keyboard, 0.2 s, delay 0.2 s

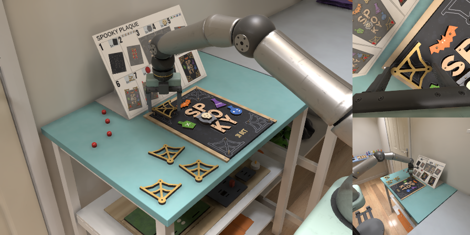R -49 698 1089, 0 100 1, 100 0 4, 87. Base. Camera 1537, -1 56 83, 100 1 0

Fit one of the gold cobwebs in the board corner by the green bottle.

> f6 x7
